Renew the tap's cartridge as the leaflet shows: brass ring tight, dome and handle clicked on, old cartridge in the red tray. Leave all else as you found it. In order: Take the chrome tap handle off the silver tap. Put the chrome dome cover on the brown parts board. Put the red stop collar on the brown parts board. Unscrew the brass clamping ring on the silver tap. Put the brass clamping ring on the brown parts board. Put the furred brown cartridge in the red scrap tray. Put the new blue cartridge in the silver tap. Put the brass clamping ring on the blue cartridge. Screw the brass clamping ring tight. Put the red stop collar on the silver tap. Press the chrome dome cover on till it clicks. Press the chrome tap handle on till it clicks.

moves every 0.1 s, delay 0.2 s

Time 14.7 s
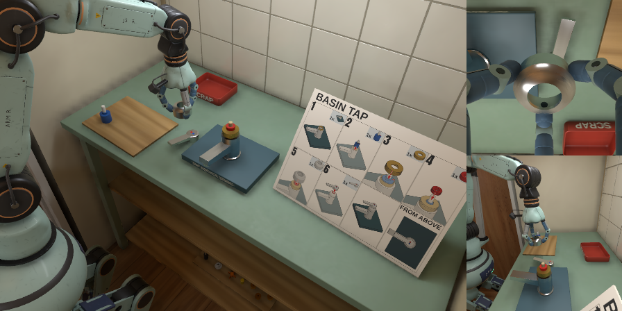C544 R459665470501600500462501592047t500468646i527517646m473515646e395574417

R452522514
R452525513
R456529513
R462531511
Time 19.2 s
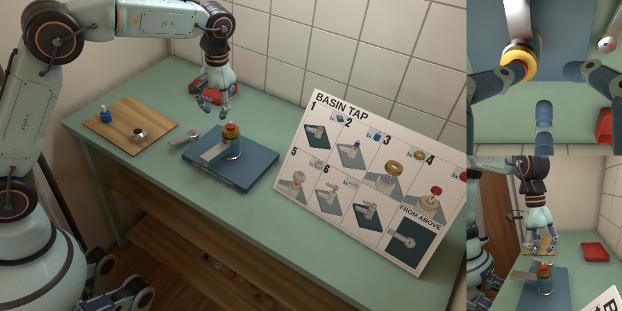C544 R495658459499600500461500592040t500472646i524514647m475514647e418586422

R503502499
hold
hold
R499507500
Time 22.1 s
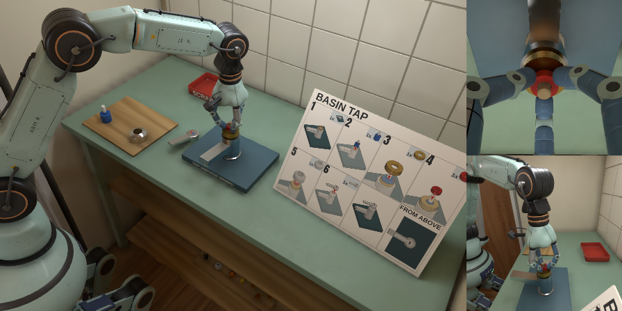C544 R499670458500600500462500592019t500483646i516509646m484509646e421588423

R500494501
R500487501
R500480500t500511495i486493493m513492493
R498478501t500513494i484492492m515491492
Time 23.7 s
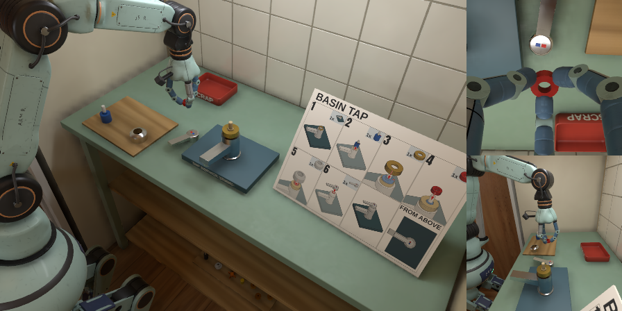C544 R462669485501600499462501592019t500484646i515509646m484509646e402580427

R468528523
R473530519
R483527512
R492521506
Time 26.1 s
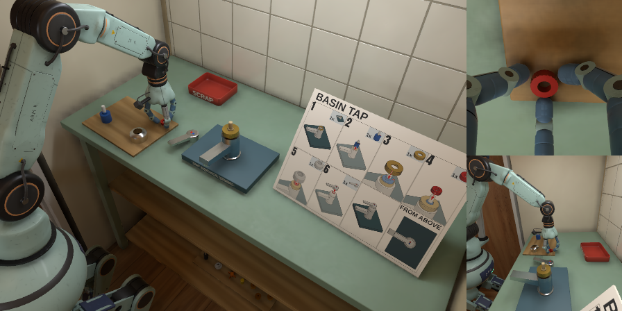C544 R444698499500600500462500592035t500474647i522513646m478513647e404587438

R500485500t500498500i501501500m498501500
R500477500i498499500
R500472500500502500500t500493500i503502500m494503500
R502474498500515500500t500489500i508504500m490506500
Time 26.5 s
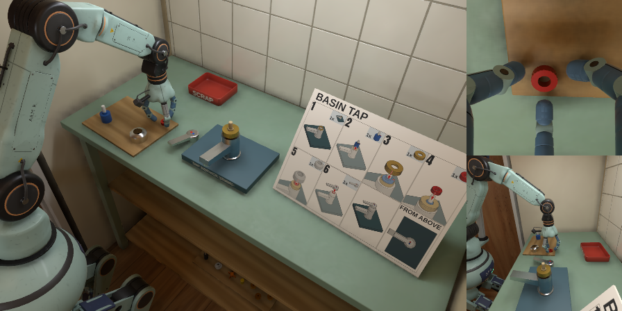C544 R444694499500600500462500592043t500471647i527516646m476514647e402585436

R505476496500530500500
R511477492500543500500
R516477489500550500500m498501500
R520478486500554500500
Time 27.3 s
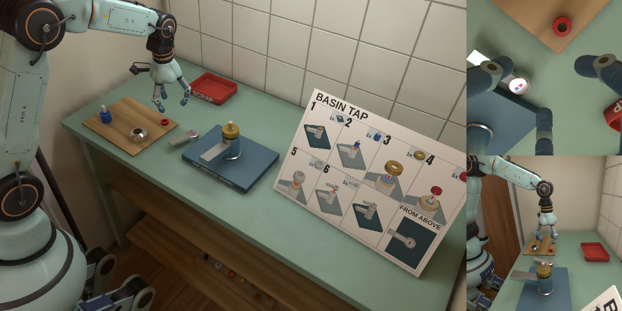C544 R454673491500600500567500574063t500460647i534519646m466520647e401580428

R524486482500554500500
R526488482500555500500
R526489482500555500500
R526489481500554500500
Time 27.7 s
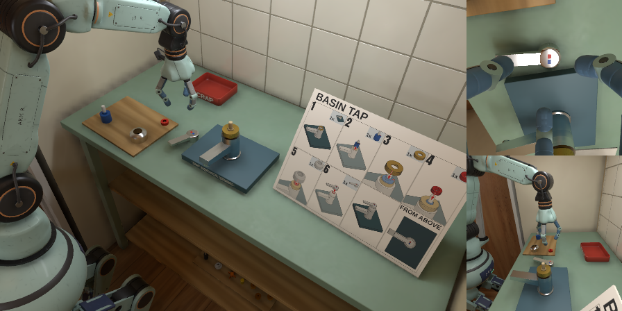C544 R464666483500600500600500502063t500460647i534519646m466520647e404580426

R526489481500554500500
R526491481500554500500
R526492482500554499500
R526493482500554499500
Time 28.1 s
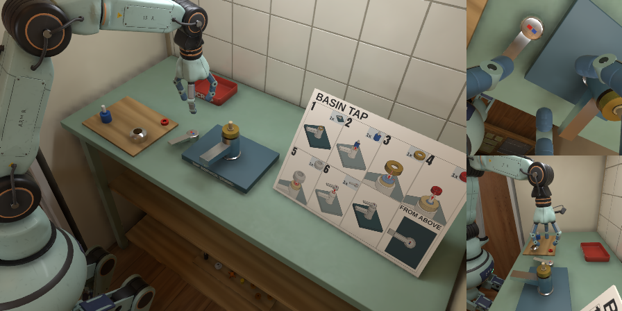C544 R476662475499600501569501428063t500460647i534519646m466520647e408581424

R527493481500555500500
R527495480500554500500
R527497481500554500500
R524499482500549500500
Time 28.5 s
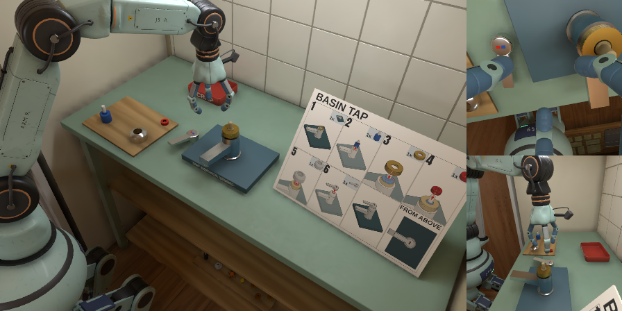C544 R487659466499600501494501400063t500460647i534519646m466520647e414584423

R521502484499544499500
R514505490499533499500
R508506495500521500500
R503504498500510500500
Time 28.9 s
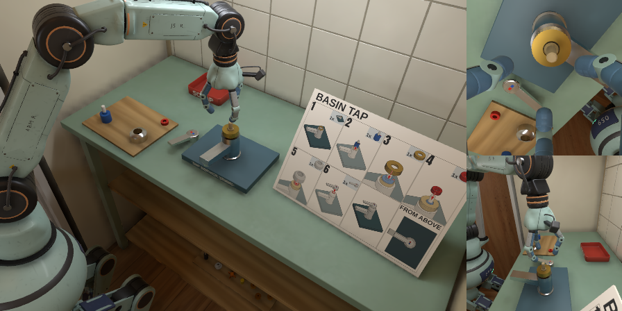C544 R497659459500600500431500428063t500460647i534519646m466520647e419586422

hold
R500500500
hold
R500502500
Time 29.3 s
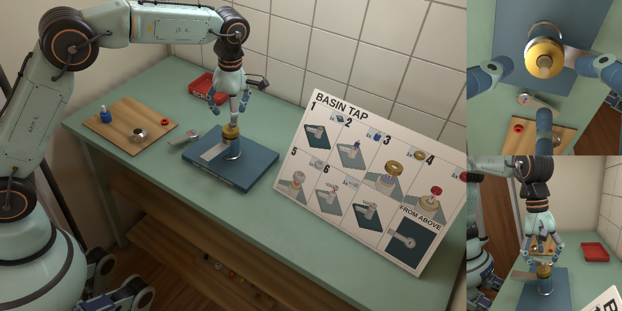C544 R498660458500600500422500438063t500460647i534519646m466520647e420587422

R500511500
R500520500
R500526500
R500527500
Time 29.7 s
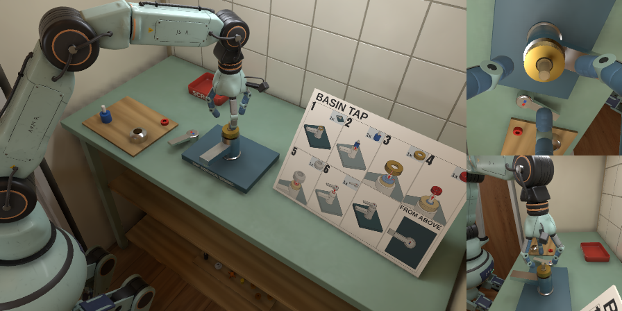C544 R498665458500600500422500438063t500460647i534519646m466520647e420588423

R500519500
R500509500t500505500i496498500m504497500
R500503500
R500501500t500505500i496498500m504498500
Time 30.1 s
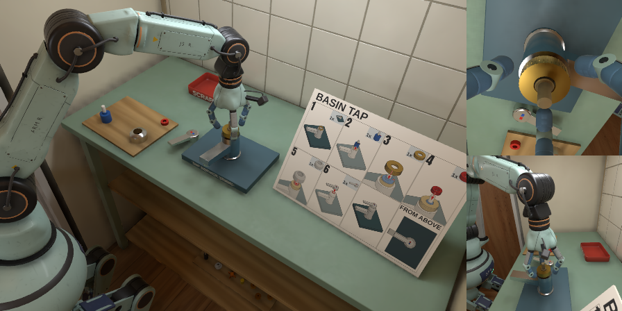C544 R499673458500600500422500438062t500461647i534519646m466519647e422589423

Rt500505500i496498500m505498500
Rt500505500i496498500m505498500
Rt500505500i496498500m504498500
Rt500505500i496498500m504497500
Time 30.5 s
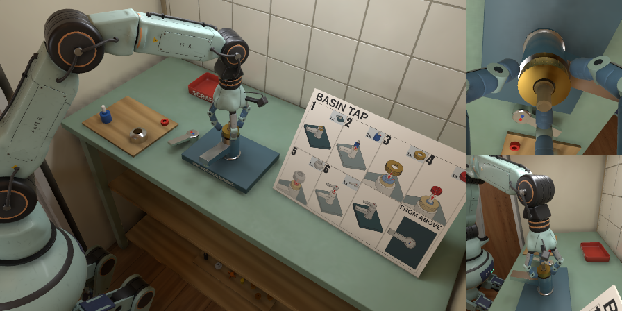C544 R498673458500600500422500438049t500468647i529517646m472516647e422589423

Rt500500499i496498500m504497500
Rt500499500i499499500m500499500
Rt500513495i485492494m515491493
Rt500527489i471484484m529483483
Rt500535482i462478473m539478472
R500500500500496500500i463478474m538478473
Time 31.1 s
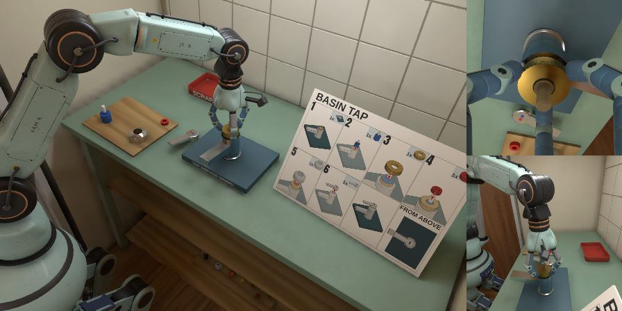C544 R499673458500600500422500438042t500471646i525514646m475515646e422589423

R500499500500476500500t500532483
R499499500500454500500m537477473
R499499500500444500500
R500499500499442500500
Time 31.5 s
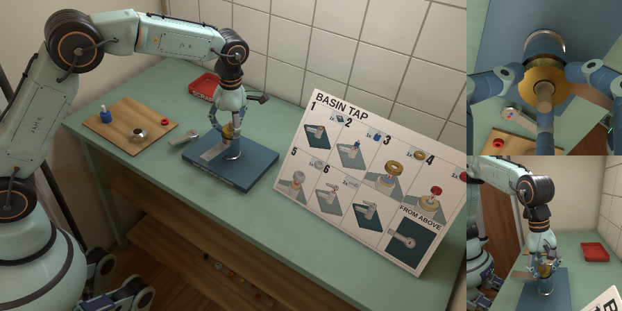C544 R499674458500600500449500414040t500472646i524514646m476515646e422589423

R500499500499442500500
R500499500500441500500
R500499500500441500500
R500499500499441500500
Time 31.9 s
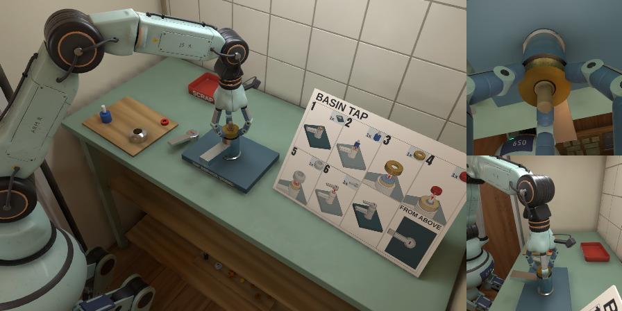C544 R499673458500600500534500406040t500472646i524514646m476515646e422589423

R500499500499442500500
R500499500500441500500
R500499500500442500500
R500499500499441500500
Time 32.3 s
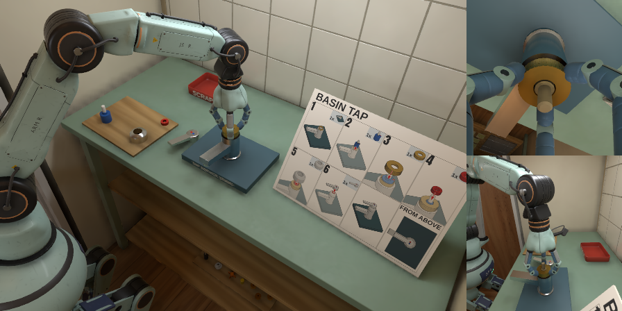C544 R498673458500600500594500466040t500472646i524514646m476515646e422589423

R500499500499441500500i464479475m537476473
R500499500499441500500
R500499500500441500500
R500499500500442500500
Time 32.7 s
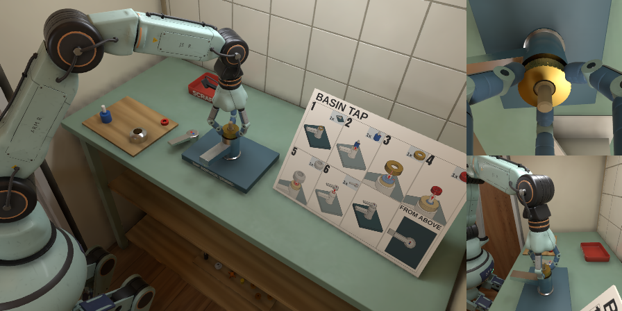C544 R498673458500600500585500552040t500472646i524515645m475515646e422589423

R500499500499441500500
R500499501499442500500
R500499501500440500500
R500499500500441500500
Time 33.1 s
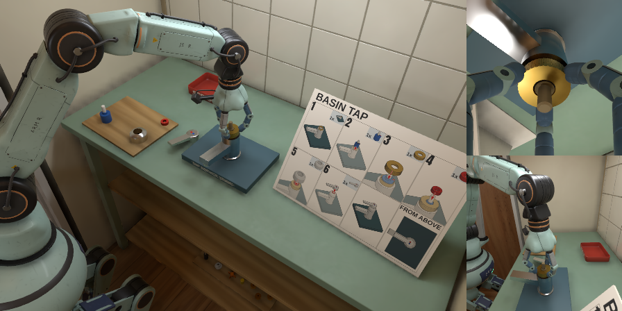C544 R498673458500600500514500599040t500472646i524515645m475514646e422589423

R500499501499442500500
R500499501499442500500i465478475
R500499501500441500500
R500499501500441500500
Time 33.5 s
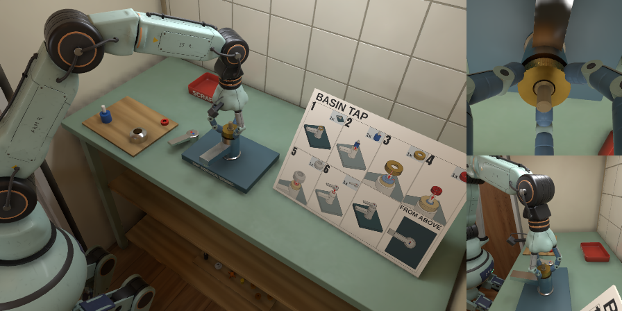C544 R499673458500600500432500574040t500472646i524514645m475514646e422589423

R500499501500442500500
R500499501500445500500
R500499501500465500500
hold
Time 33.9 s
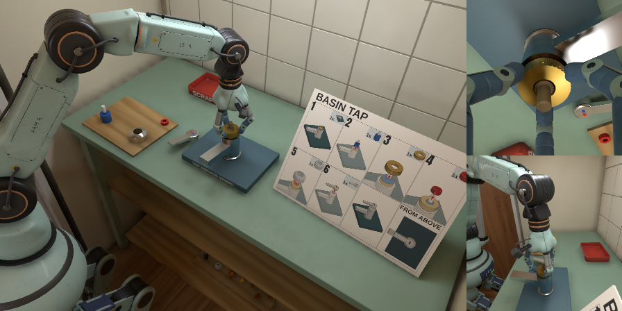C544 R499673458500600500400500496040t500472646i524514645m476515646e422589423

R499499501500498500500
hold
hold
Rt500525488i472482483m529480482
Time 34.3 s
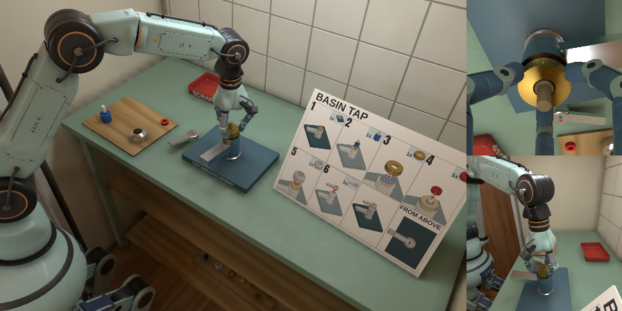C544 R499673458500600500401500485041t500471646i525514646m475515646e422589423

Rt500509497i490493496m511493496
Rt500499500i501500500m499500500
Rt500497500i502502500m497502500
R500500500t500496500i503503500m496503500
Rt500495500i504503500m495503500
Rt500495500i504503500
Rt500497500i503501500
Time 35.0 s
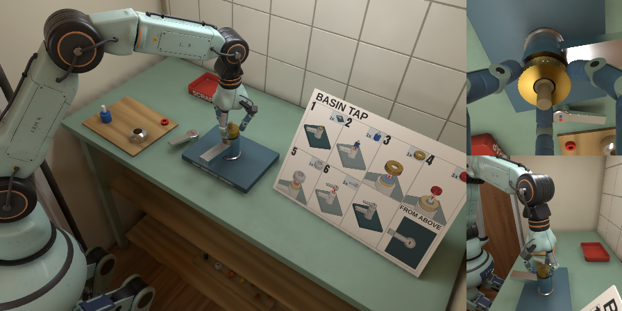C544 R499673458500600500401500485050t500467646i528517646m472517646e422589423

R500500500500503500500t500498500i503501500m497501500
R500500500500518500500
R500500500500535500500
R500500500500548500500
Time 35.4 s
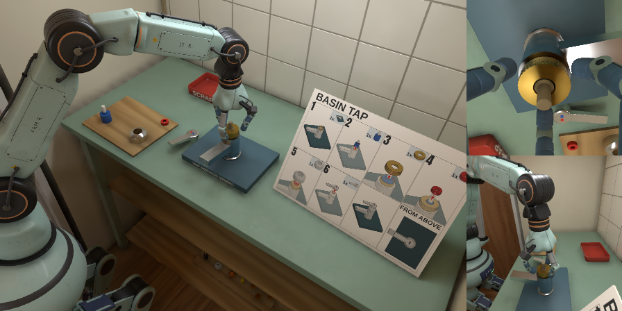C544 R499673458500600500400500497058t500463646i532518646m468519646e422589423

R500500500500554500500
R500500500500556500500
R500500500501558499500
R500500500501557499500
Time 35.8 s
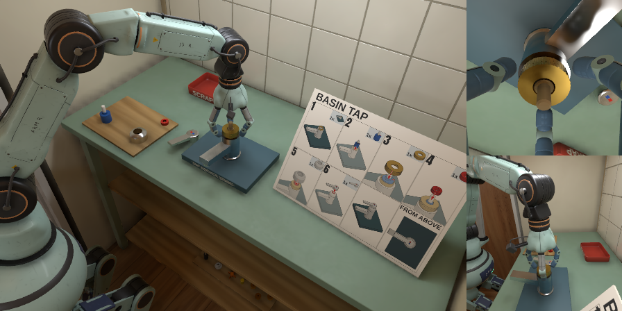C544 R499673458500600500426500568059t500463646i532519646m467519646e422589423

R500500500500556500500
R500500500500556501500
R500500500501557500500
R500500500501557500500
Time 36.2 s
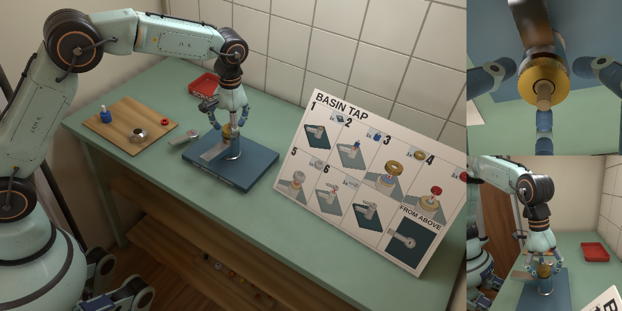C544 R499673458500600500504500600059t500463646i532519646m467519646e422589423

R500500500500557500500
R500500500500557500500
R500500500501557500500
R500500500501557500500
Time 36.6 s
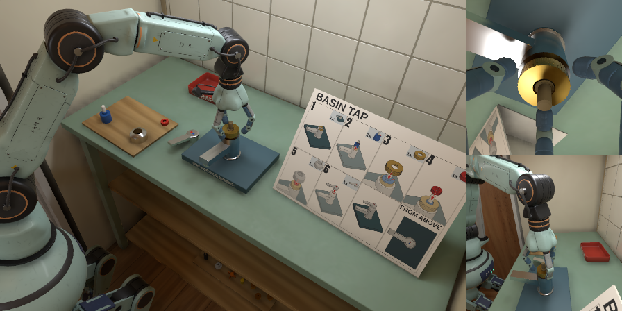C544 R499673458500600500578500563059t500463646i533519646m467519646e422589423

R500500500500557500500
R500500500500557500500
R500500500500557499500
R500500500500557499500
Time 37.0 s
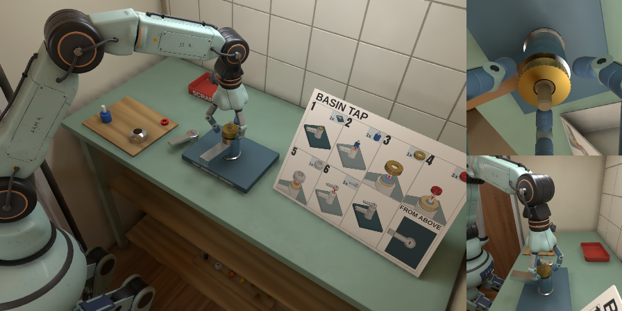C544 R498673458500600500598500481059t500463646i533519646m467519646e422589423

R500500500501557500500
R500500500501551500500t500506499i493496499m507496499
R500500500500542500500t500504500i496498500m504498500
R500500500500526500500t500504500m504498500
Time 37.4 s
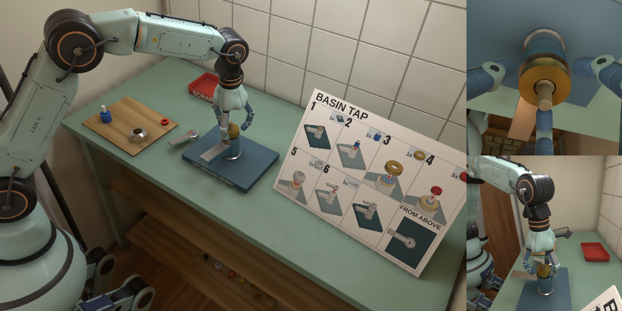C544 R499673458500600500553500415057t500464646i532518646m468518646e422589423

Rt500503501i497499501m503498501
Rt500504501i497498501m503498501
Rt500504500i497498500m504498500
Rt500505500i496497500m505497500
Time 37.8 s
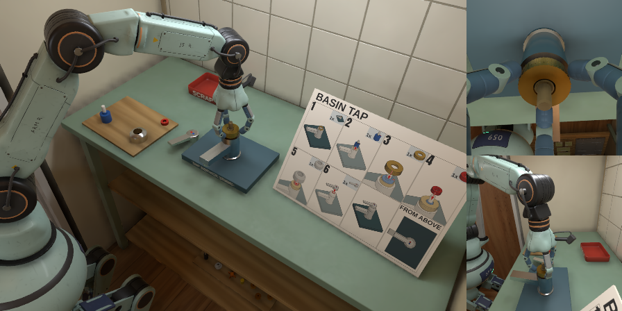C544 R499673458500600500532500405046t500469647i527516647m473516647e422589423

Rt500508498i491495497m509495497
Rt500520492i476486488m524486488
Rt500531484i463479476m536479475
Rt500533482i461478472m539478472
R500500500500497500500i462478473m538478473
R500499500500482500500t500531483
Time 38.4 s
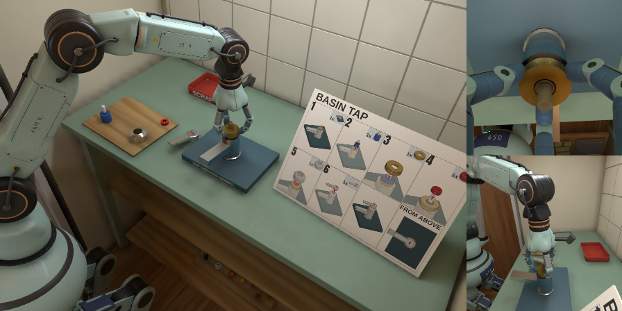C544 R498673458500600500533500406040t500473646i525514646m475514646e422589423

R500499500500465500500
R500499500500452500500m539479473
R500499500500446500500
R501499500500443500500
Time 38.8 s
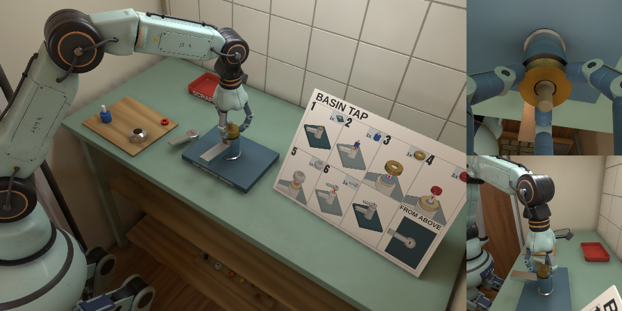C544 R498673458500600500572500430040t500473646i525515646m475514646e422589423

R501499500500442500500
R501499500499442500500
R501499500499442500500
R501499500500443500500
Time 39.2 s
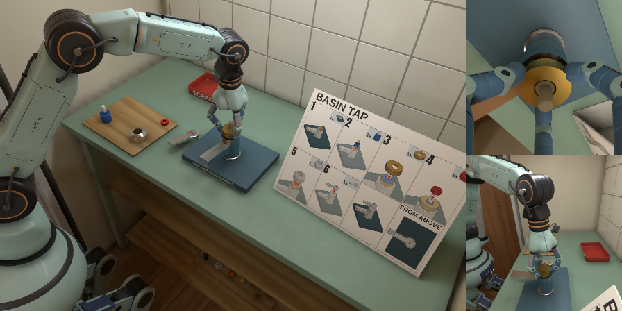C544 R498673458500600500600500509040t500473646i525515646m475513646e422589423

R501499500500443500500
R501499501500442500500m539481473
R501499501500442500500
R500499501499443500500
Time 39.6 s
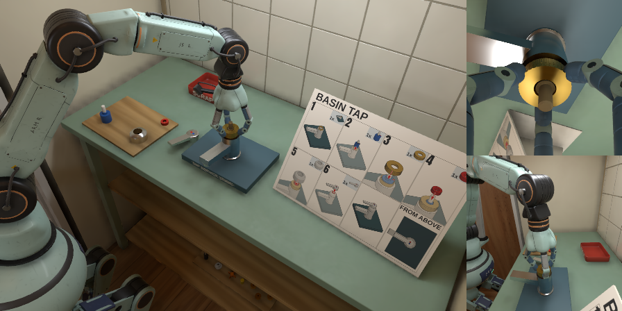C544 R498673458500600500557500582040t500473646i525514646m475513646e422589423

R500499501499442500500
R500499501500442500500
R500499501500443500500
R500499501499443500500
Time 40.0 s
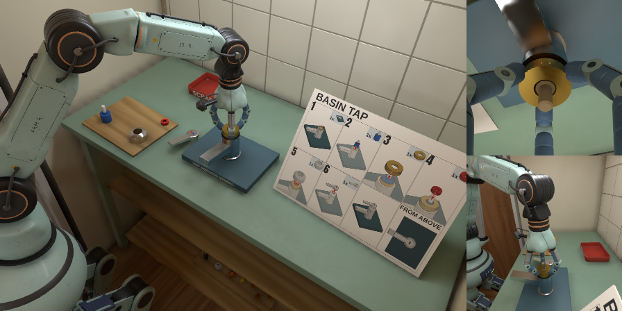C544 R499673458500600500474500597040t500473646i525514646m475514646e422589423

R499499501499442500500
R499499501500442500500
R499499501500443500500
R499499501500448500500
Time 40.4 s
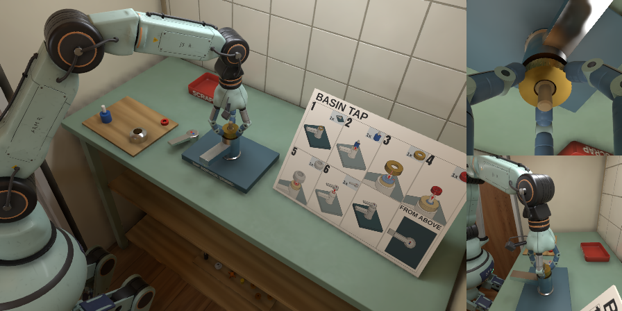C544 R499673458500600500410500544040t500473646i525514646m475514646e422589423

R499499501499456500500
R499499500500474500500
R499499500500491500500
Ri461480474
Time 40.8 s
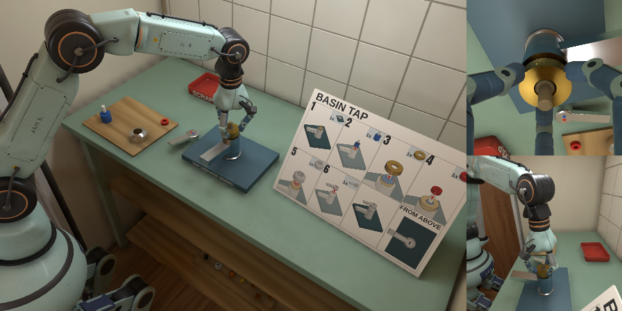C544 R499673458500600500401500483040t500473646i525514646m475514646e422589423

hold
Rt500524489i469484483m531484483
Rt500508497i489494496m512494496
Rt500499500i501500500m499500500
Rt500497500i503501500m498501500
Rt500496500i504502500m496502500
Rt500494500i505503500m495503500
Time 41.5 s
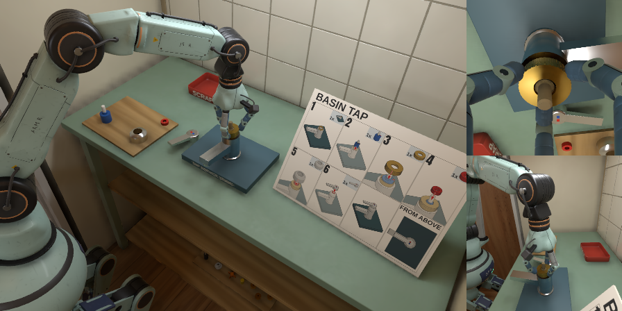C544 R499673458500600500402500482045t500470646i527515646m473515647e422589423

Rt500494500
Rt500496500i502502500
R500500500500503500500t500497500i501501500m498502500
R500500500500518500500t500499500i501501500
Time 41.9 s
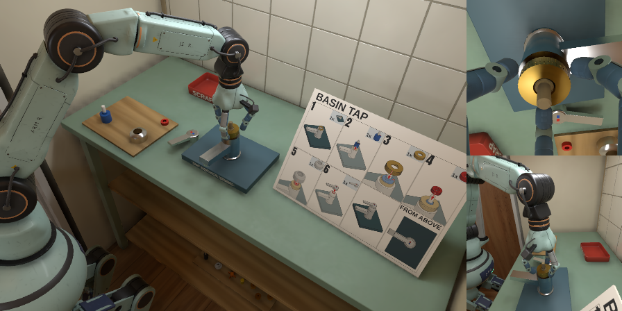C544 R499673458500600500402500482056t500464646i532518646m469518647e422589423

R500500500500535500500m499501500
R500500500500548500500
R500500500501555500500
R500500500501556499500
